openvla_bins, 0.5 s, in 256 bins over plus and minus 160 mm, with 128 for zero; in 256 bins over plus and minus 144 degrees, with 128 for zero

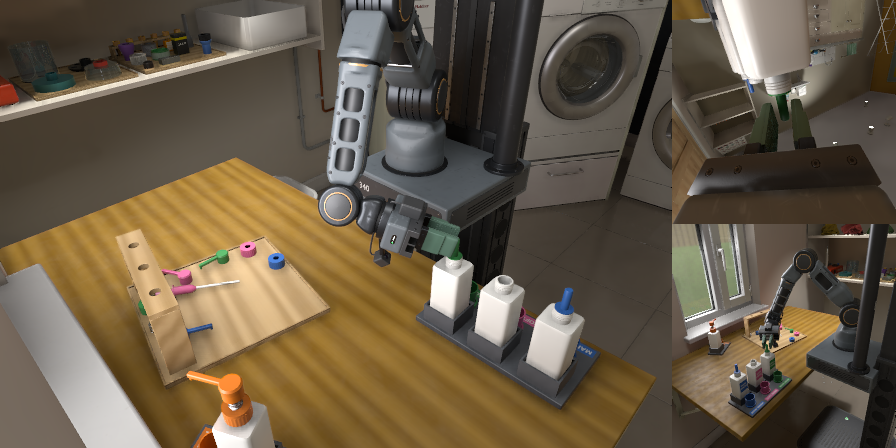R 186 26 779, 94 32 -12, 28 -54 79, 20. Base. Camera 647, -5 -83 -55

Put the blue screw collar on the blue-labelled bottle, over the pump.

98 113 138 127 125 131 54 128 128 128
